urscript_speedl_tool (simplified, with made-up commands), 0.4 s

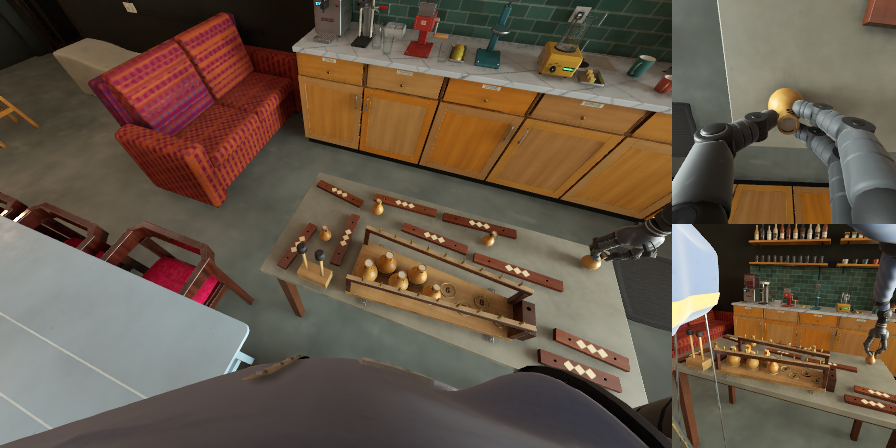R 1000 850 447, 0 100 1, -93 0 37, 14, tips 0 -17 176, 15 20 178, -15 19 178. Base. Camera 933, -1 82 58, 100 1 0

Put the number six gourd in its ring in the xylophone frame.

speedl(in_tool([0.005, 0.008, -0.083, 0.00, 0.00, 0.00]), a=5)
rq_move(255)
set_thumb([0.000, 0.000, 0.000])
set_index([0.000, 0.000, 0.000])
set_middle([0.000, 0.000, 0.000])
set_base([0.000, 0.000, 0.000])
